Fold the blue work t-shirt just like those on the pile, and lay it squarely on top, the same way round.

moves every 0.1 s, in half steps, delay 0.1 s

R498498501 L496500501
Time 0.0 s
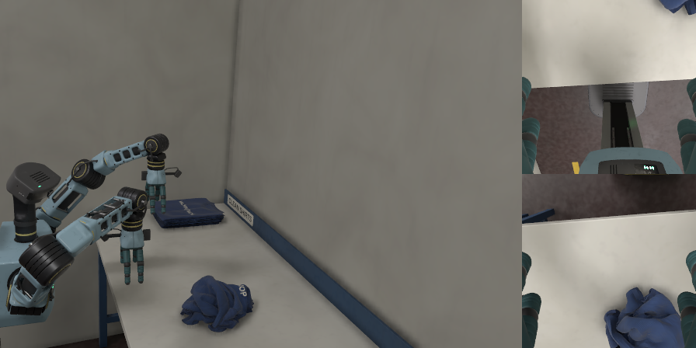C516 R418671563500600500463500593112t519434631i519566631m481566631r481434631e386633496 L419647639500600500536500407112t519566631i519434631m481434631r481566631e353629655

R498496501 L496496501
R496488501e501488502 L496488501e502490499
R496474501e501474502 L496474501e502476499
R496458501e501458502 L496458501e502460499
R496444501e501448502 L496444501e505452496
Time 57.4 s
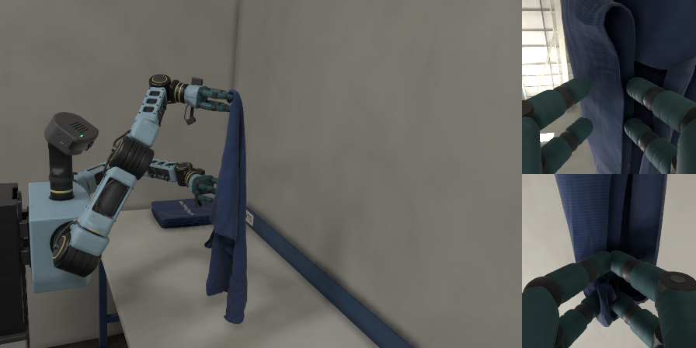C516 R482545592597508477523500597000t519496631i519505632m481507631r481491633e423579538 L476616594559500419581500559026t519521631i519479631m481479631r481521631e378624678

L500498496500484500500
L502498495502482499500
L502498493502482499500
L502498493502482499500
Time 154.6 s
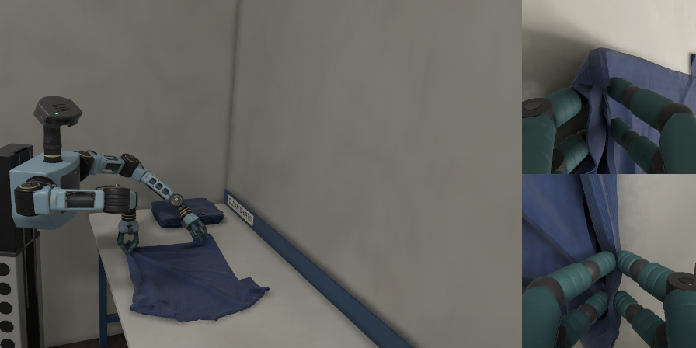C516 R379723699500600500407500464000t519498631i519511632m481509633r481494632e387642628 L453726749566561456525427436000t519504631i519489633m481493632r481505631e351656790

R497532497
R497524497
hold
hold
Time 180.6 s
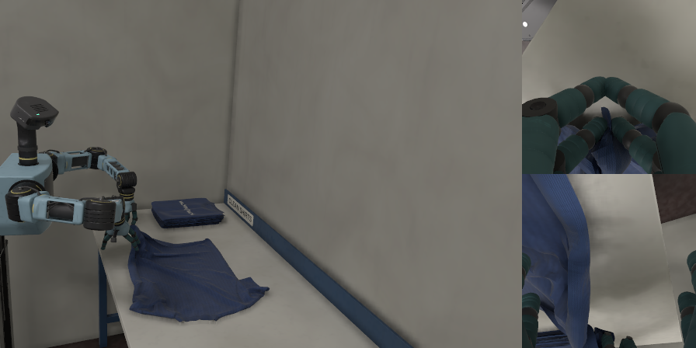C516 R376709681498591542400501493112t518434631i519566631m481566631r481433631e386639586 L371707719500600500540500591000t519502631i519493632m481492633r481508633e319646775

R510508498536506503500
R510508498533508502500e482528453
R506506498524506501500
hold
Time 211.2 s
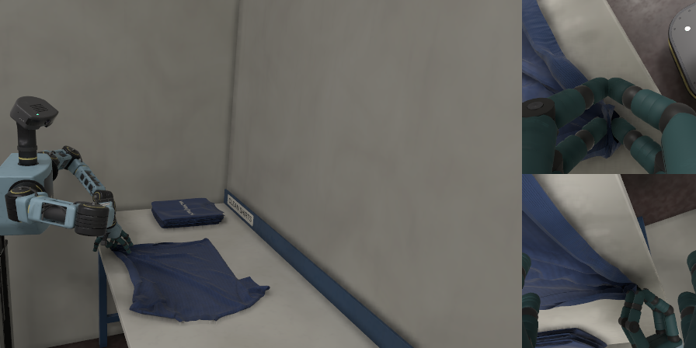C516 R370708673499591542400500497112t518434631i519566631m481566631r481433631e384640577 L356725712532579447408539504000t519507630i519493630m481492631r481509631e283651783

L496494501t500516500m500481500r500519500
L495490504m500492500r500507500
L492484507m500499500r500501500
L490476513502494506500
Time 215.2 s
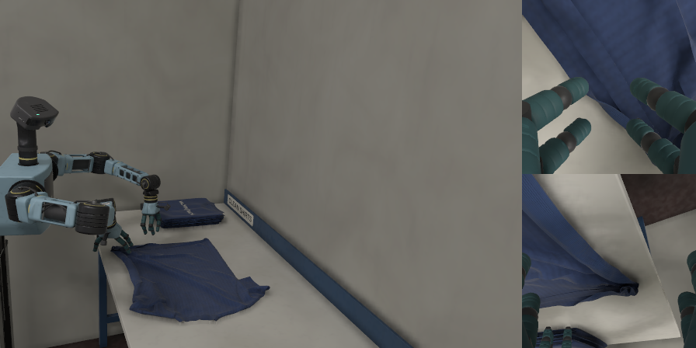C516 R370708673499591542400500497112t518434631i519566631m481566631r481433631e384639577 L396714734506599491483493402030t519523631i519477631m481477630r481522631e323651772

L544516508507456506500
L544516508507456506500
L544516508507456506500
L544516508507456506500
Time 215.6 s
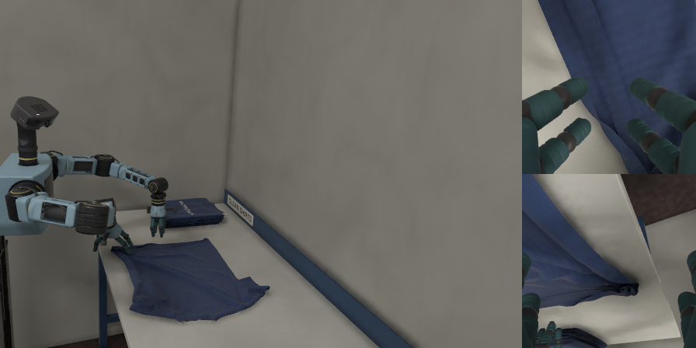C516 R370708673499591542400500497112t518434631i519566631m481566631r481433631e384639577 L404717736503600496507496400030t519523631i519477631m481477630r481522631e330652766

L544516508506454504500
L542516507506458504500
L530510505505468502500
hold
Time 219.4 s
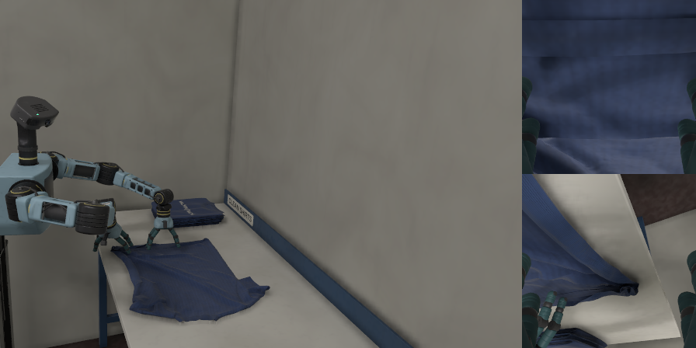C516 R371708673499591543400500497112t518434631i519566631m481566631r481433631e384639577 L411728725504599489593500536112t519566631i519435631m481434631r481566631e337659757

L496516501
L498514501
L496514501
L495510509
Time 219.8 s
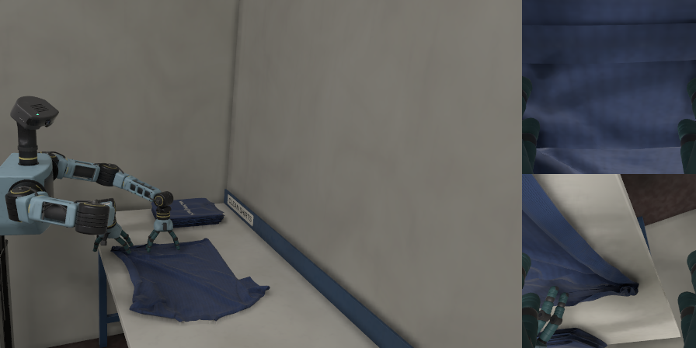C516 R370708673499591543400500497112t518434631i519566631m481566631r481433631e384639577 L411730726504599489593501536112t519566631i519435631m481434631r481566631e337660757

L493506514
L490502519
L489500521
L489498521
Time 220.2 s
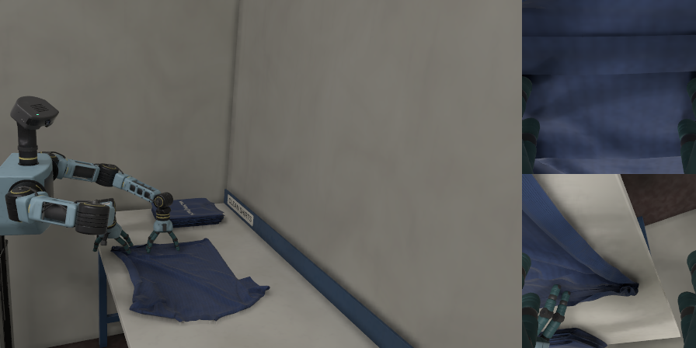C516 R371708673499591543400500497112t518434631i519566631m481566631r481433631e384639577 L410732727504599489593500536112t519566631i519435631m481434631r481566631e336661758

L488498524
L490498523
L490498523
L489498521
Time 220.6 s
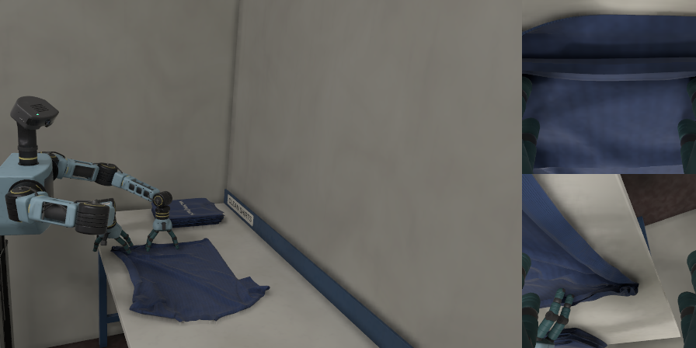C516 R370708673499591543400500497112t518434631i519566631m481566631r481433631e384639577 L408732731504599489593500536112t519566631i519435631m481434631r481566631e334660760

L487498522
L487498522
L488498524
L490500523
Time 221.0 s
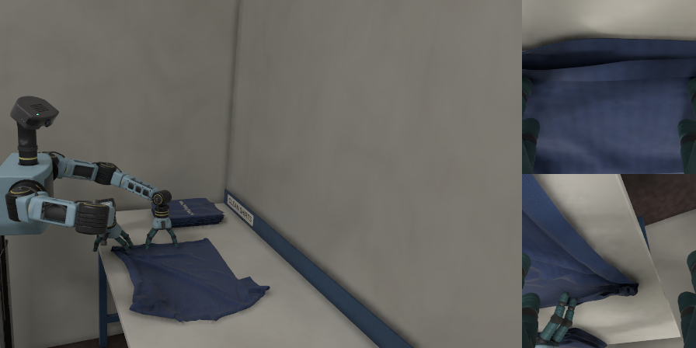C516 R370708673499591543400500497112t518434631i519566631m481566631r481433631e384639577 L407732735504599489593500536112t519566631i519435631m481434631r481566631e332660762

L490500523
L489500521
L489498521
L489498521
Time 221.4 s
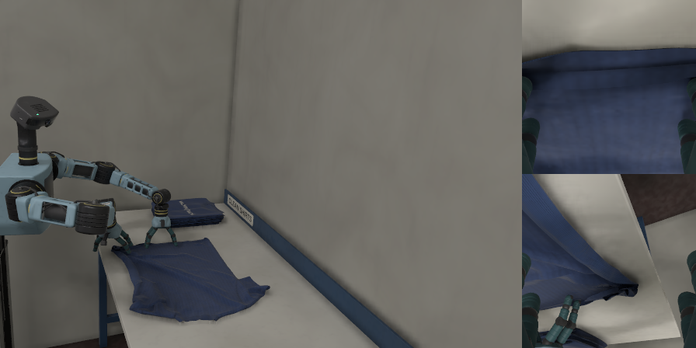C516 R371708673499591543400500497112t518434631i519566631m481566631r481433631e384639577 L406732739504599488593500536112t519566631i519435631m481434631r481566631e331660764

L490496523
L489488521
L490476519
L491466516
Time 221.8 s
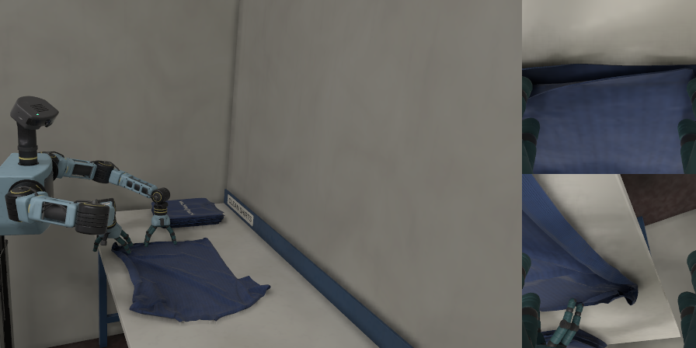C516 R370708673499591542400500497112t518434631i519566631m481566631r481433631e384639577 L404731742504599489593500536112t519566631i519435631m481434631r481566631e329660766

L491462516
L491460516
L491462516
L494472511
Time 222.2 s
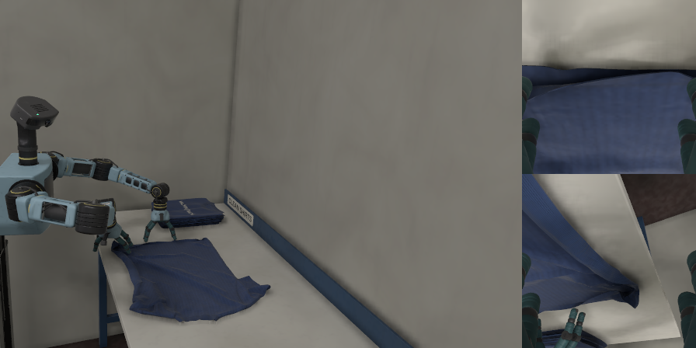C516 R370708673499591543400500497112t518434631i519566631m481566631r481433631e384639577 L403726745504599489593500536112t519566631i519435631m481434631r481566631e327657768

hold
hold
hold
hold
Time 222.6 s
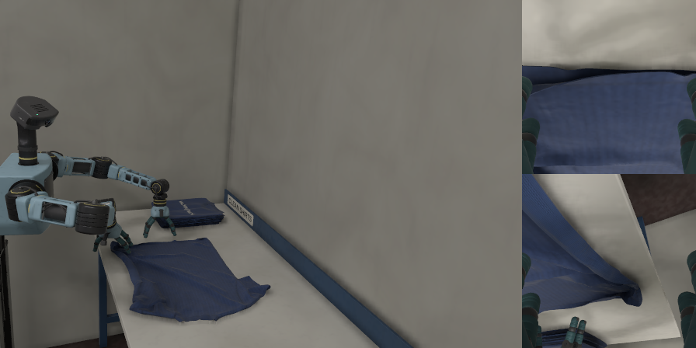C516 R370708673499591542400500497112t518434631i519566631m481566631r481433631e384639577 L402723747504599489593500536112t519566631i519435631m481434631r481566631e326656769

hold
hold
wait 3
R501500497498500501500t500501500i500498500m500499500r500502500 L496498500t500499500i500501500m500502500r500498500
R513496489494506502500t500513500i500488500m500488500r500513500 L483492505502500499500t500488500i500512500m500512500r500488500
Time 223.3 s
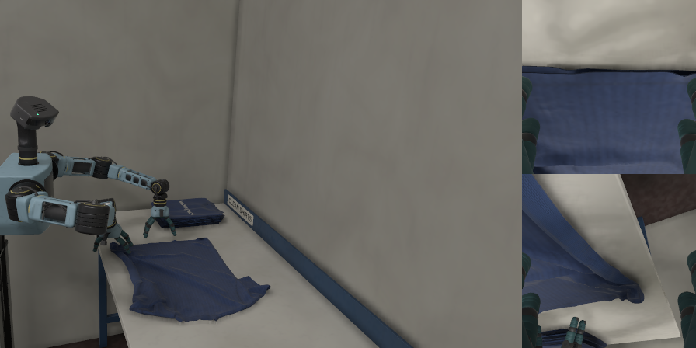C516 R370708673499591542400500497112t518434631i519566631m481566631r481433631e384639577 L402723747504599489593500536112t519566631i519435631m481434631r481566631e326656769

R529494480490512502500 L467484509504500500500m500512500r500488500
R540492471488518503500t500512500i500490499m500489499r500510499 L454478514505500502500t500490500i500511500m500512500r500489500
R546492469486520501500t500512500i500490499m500490499r500509499 L448476516505498502500t500490499i500510499m500511499r500489499
R547492466484522502500t500512500i500490500m500489500r500510500 L446476517506500504500t500489500i500510500m500511500r500489500
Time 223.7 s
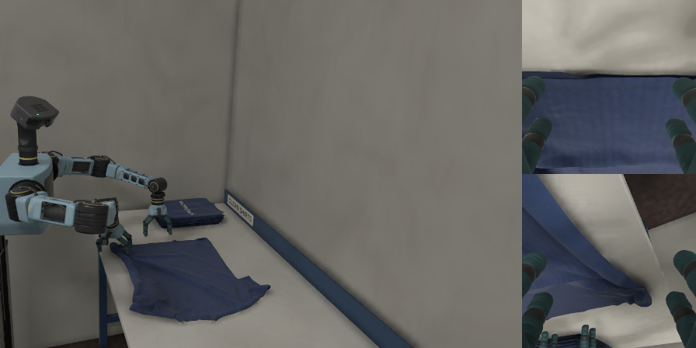C516 R374708671500592539400499502092t518447631i519555632m481555631r481445632e383638576 L399721748504599490593500536093t519554632i519446632m481446631r481555631e322655771

R547490466484522502500t500512500i500489500m500488500r500511500 L446476517508500503500t500489500i500511500m500512500r500489500
R547490466484522502500t500512500i500488500m500488500r500512500 L446476515508500503500t500488500i500511500m500512500r500488500
R547490466484520502500t500505500i500489500m500488500r500511500 L446478515t500489500i500511500m500512500r500489500
R547492466484520502500t500505500i500490500m500495500r500510500 L446478515506500504500t500499500i500502500m500502500r500498500
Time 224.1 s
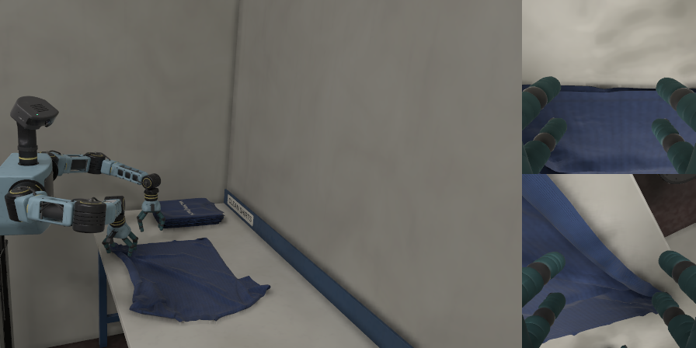C516 R382706665503595531401498514066t518462631i519543631m481542631r481457631e382636574 L390717751503600494593499536067t519541631i519458631m481459631r481542631e316653776

R548492468484520502500t500503500i500495500m500495500r500505500 L446478517506500504500t500495499i500509499m500510499r500491499
R550492468484522502500t500501500i500499500m500499500r500501500 L448476516506500504500t500498500i500502500m500502500r500498500
R546492469486520501500t500505499i500494499m500492499r500506499 L449478514506500504500t500492499i500510499m500510499r500490499
R534492476489514500500t500501500i500499500m500499500r500501500 L463484510t500499500i500501500m500501500r500499500
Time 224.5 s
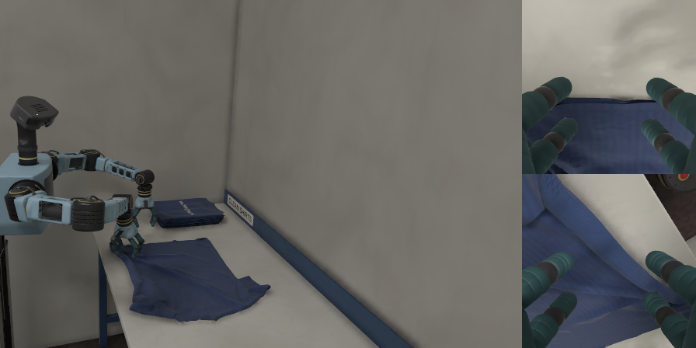C516 R390705660504598522403498525053t518466631i519535631m481535631r481465631e382635574 L382714754502600498593499537053t519534631i519465631m481467631r481534631e308650779

Rt500505499i500493499m500494499r500507499 L478490504m500499500
R506498493497504499500t500499500i500501500m500501500r500499500
Ri500501500r500499500 Li500499500
hold
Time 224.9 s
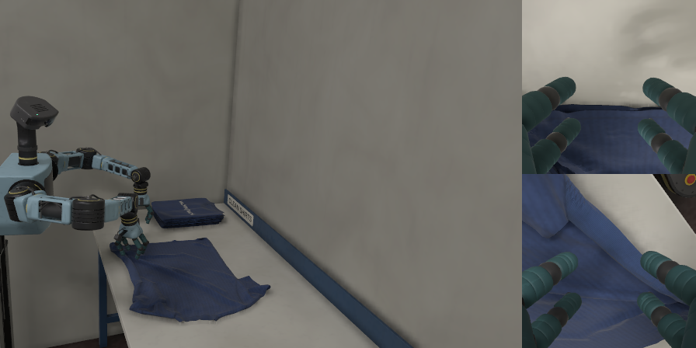C516 R394704657505598517405499531045t518470631i519531631m481531631r481469631e382634574 L377712755501600499593500537050t519533631i519467631m481468631r481532631e305649780

hold
B500496503
B498484512
B496468523
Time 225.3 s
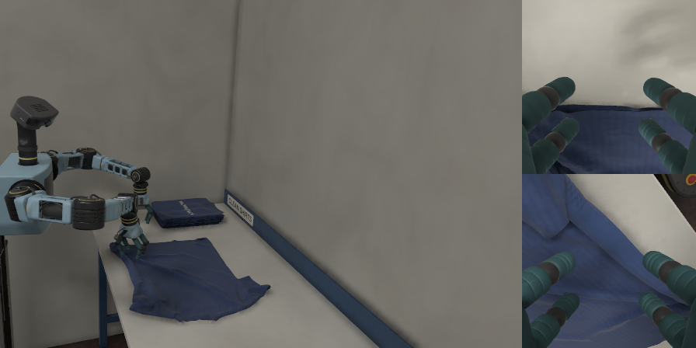C516 R395704657505599516405500531049t518468631i519533631m481533631r481467631e382634573 L377712755500600499593500537050t519533631i519467631m481467631r481533631e305649780

B495455532
B496452534
B496457530
B497471521
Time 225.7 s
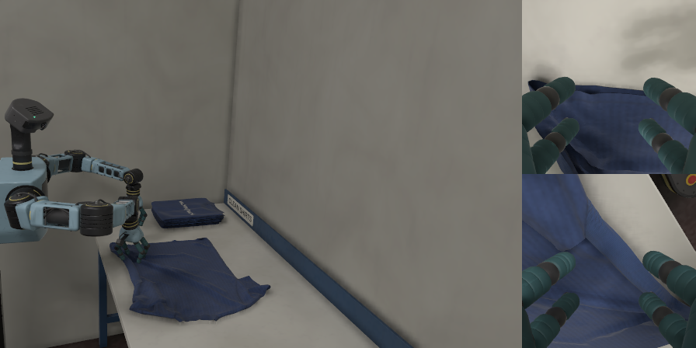C516 R398704647504598518403500523049t518468631i519533631m481533631r481467631e391634565 L371711743500600500589500545050t519533631i519467631m481467631r481533631e298649765

B498487510
hold
hold
hold
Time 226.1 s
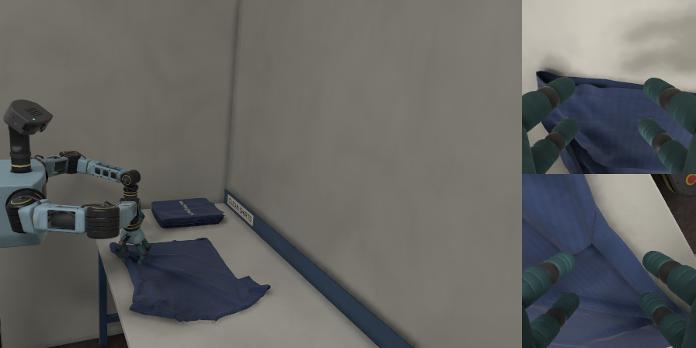C516 R398705647503598517402500520049t518468631i519533631m481533631r481467631e397634562 L369712742500600499588500548050t519533631i519467631m481467631r481533631e294649757

L502496493502500499500
hold
hold
hold
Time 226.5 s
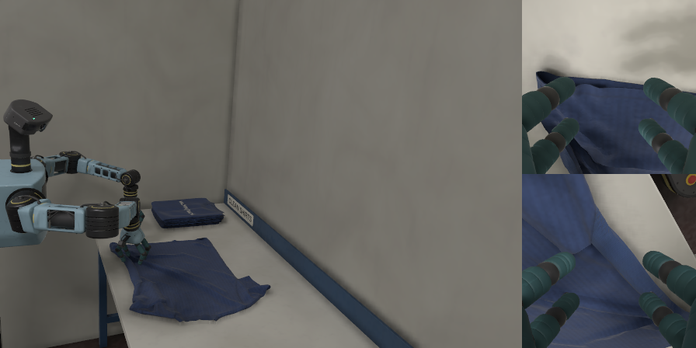C516 R398705646503598517402500520049t518468631i519533631m481533631r481467631e396634562 L370712741500600500588500548050t519533631i519467631m481467631r481533631e294649758

R499500498500502500500
R506504483498512501500 L491502495500502500500
R516508466497524503500 L487504490
R525510454497534503500 L482506488500504500500
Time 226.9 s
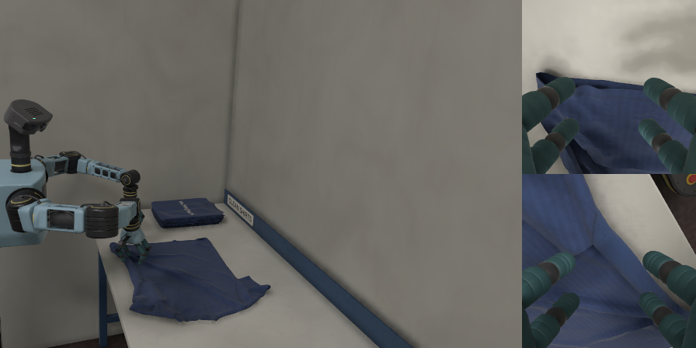C516 R399705645504599517403500523049t518468631i519533631m481533631r481467631e396634562 L369712741501600500588500547050t519533631i519467631m481467631r481533631e294649758

R527512448497540503500 L480508487
R527512448497542503500 L480510487500504500500
R527514448495542504500 L480510487500504500500
R529512448495540504500 L480510487500504500500
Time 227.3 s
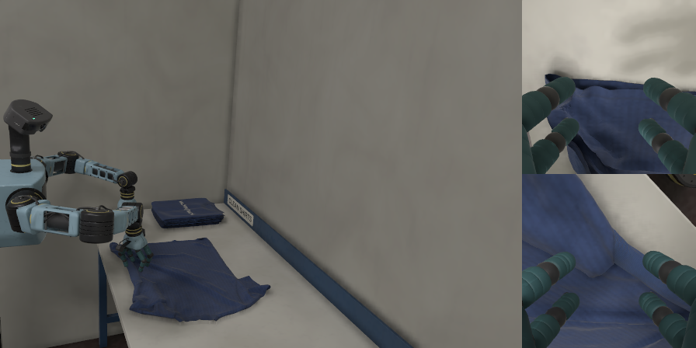C516 R403707637504599514410498543049t518468631i519533631m481533631r481467631e394635556 L366714739501600500589499546050t519533631i519467631m481467631r481533631e292650758

R529512448495540504500 L480508487500504500500
R528512446495540504500 L480508488500504500500
R526514447495542504500 L480508487500504500500
R526514447495542504500 L480508487500504500500
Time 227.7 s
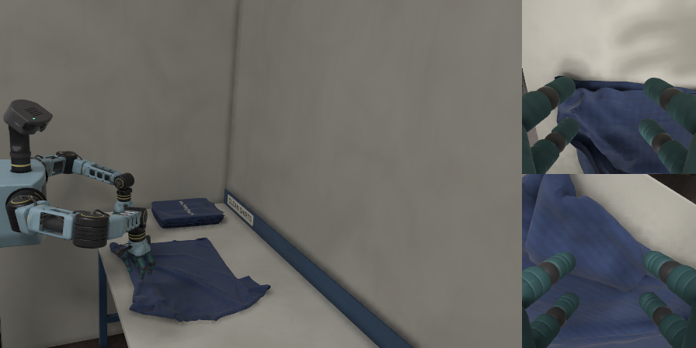C516 R408709629505599511422497562049t518468631i519533631m481533631r481467631e392637551 L363715738501600500590499544050t519533631i519467631m481467631r481533631e290650758

R529514448495542504500 L480508487500504500500
R529514448495540504500e487500479 L480510488501504502500
R529512448495540504500 L480510488501504502500
R527512448495540504500 L480510487500504500500
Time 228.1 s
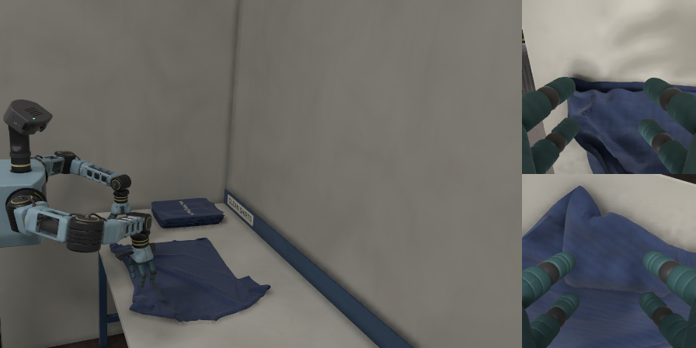C516 R413711621504600507438497579049t518468631i519533631m481533631r481467631e389638546 L360717736500600500591499542050t519533631i519467631m481467631r481533631e288650758

R529512448495542504500 L480508487500504500500
R529512448495542504500 L480508487500504500500
R528512446495540504500 L480508488500504500500
R529514448495540504500 L480510488498504501500
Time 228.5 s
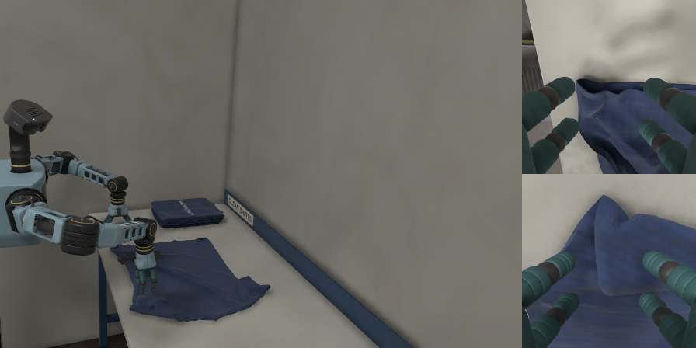C516 R418714613503600504458498591049t518468631i519533631m481533631r481467631e387638543 L357718734500600500592499540050t519533631i519467631m481467631r481533631e286650758

R527514448495540504500 L480510488498504501500
R527514448495540504500 L480510487500504500500
R525512449495540504500 L480508488500504500500
R518508463496528501500 L486506491
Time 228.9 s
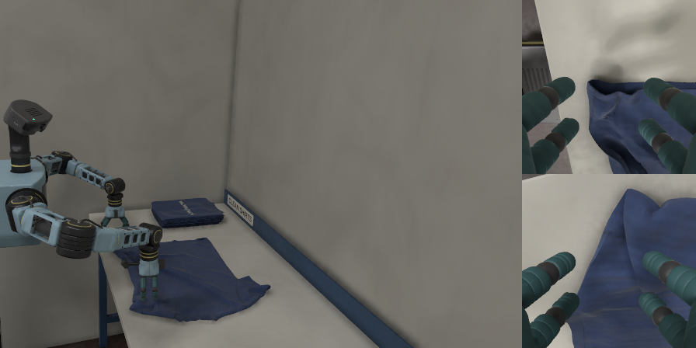C516 R423716604501600501479499598049t518468631i519533631m481533631r481467631e385640540 L354720732500600500593500537050t519533631i519467631m481467631r481533631e284650758

hold
hold
hold
hold
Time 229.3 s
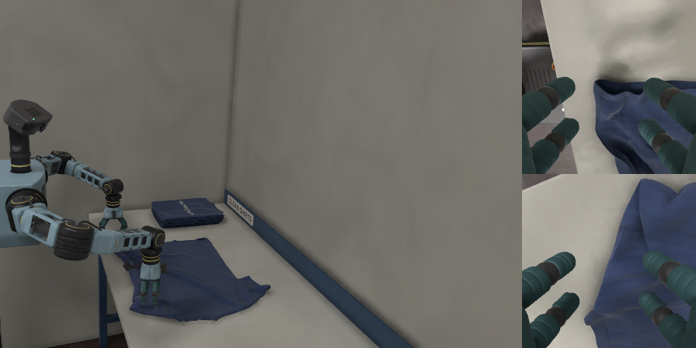C516 R425717601500600500488500599049t518468631i519533631m481533631r481467631e385640539 L353721731500600500593500537050t519533631i519467631m481467631r481533631e283651758

R504508500500504500500t500505500i500495500m500495500r500505500 L498504490t500495500i500505500m500505500r500495500
R509518501500506500500 L501510480
R514526503500508500500i500495500r500505500 L500516474t500495500i500505500r500495500
R514530503500508500500t500501500i500498500m500499500r500502500 L502518471t500499500i500502500m500501500r500498500
R517530504502508499500t500504500i500493499m500493499r500507499 L502518471t500495499i500507499m500507499r500493499
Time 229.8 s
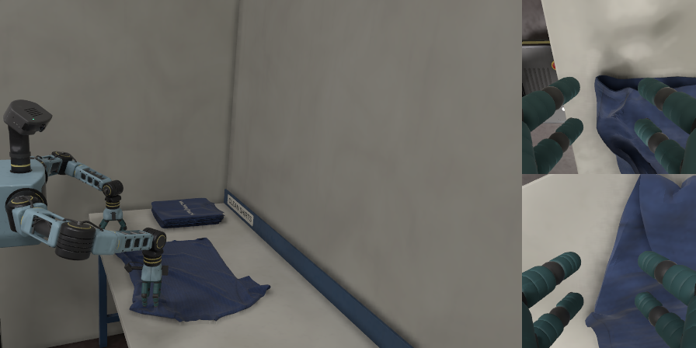C516 R426719601500600500491500600041t518472631i519529631m481529631r481471631e386641540 L354722729500600500593500537042t519529631i519471631m481471631r481529631e284651758

R514530503502508499500t500502500i500498500m500497500r500502500 L502518471t500498500i500502500m500502500r500498500
R514530503502508499500t500505500i500493499m500493499r500507499 L502518471t500495500i500507499m500507499r500493499
R514530503499508498500t500499500i500501500m500501500r500499500 L500518472t500500501i500499500m500499500r500501500
R512526502t500499500e514502520 L500516478
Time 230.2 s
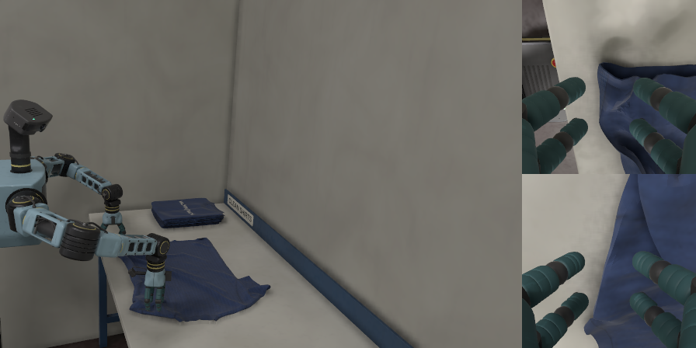C516 R429724602500600500496500600034t518475631i519525631m481525631r481475631e387642543 L354725724500600500593500537034t519525631i519475631m481475631r481525631e287653758

R507520502 L499516487t500502500m500498501
R503514501 L500514494
R501514502 L499514496
R501514502 L499514498
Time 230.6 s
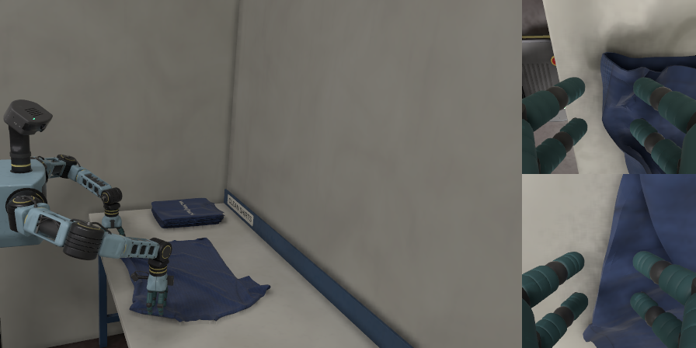C516 R430728602500600500498500600035t518474631i519526631m481526630r481474631e389643545 L354728722500600500593500537036t519526631i519474631m481474631r481526631e289655757

R501514502 L499514498
R500514500 L499514498
R500514500 L499514498
R500514500 L499514498
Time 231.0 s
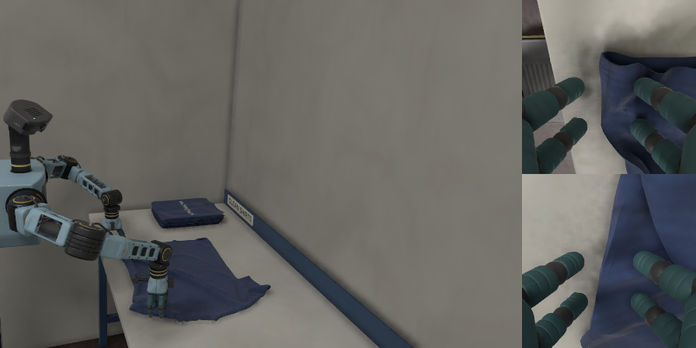C516 R431731602500600500498500600036t518474631i519526631m481526630r481474631e390643546 L355730722500600500593500537036t519526631i519474631m481474631r481526631e289656757

R500512500 L499514498
R500508500 L499510498
R500504500
hold
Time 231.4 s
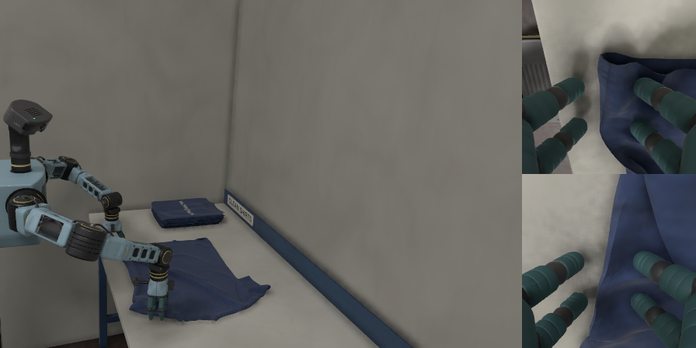C516 R431733602500600500498500600036t518474631i519526631m481526630r481474631e390644547 L355733721500600500593500537036t519526631i519474631m481474631r481526631e290656757

hold
Rm500500501
hold
Rt500504500i500496500m500496500r500504500 Lt500495500i500504500m500505500r500496500
Rm500496500
Rt500504500m500495500r500504500 Li500504500m500505500
Rt500504500i500496500m500496500r500504500 Lt500495500i500504500m500505500r500496500
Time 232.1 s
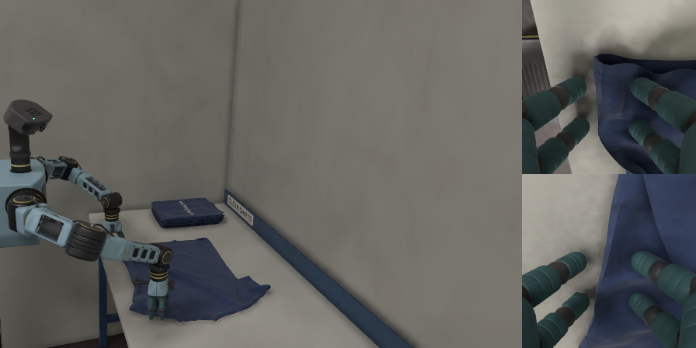C516 R431733602500600500498500600031t518477631i519524631m481524631r481477631e390644547 L355733721500600500593500537030t519523631i519476631m481477631r481524631e290657757

Rt500504500i500496500m500496500r500504500 Lt500495500i500504500m500505500
Rt500504500m500496500r500504500 Li500504500m500505500r500496500
Rt500504500i500496500m500496500r500504500 Lt500495500i500504501m500505500r500496501
Rt500504500i500496500m500496500r500504500 Lt500495500i500504501m500505500
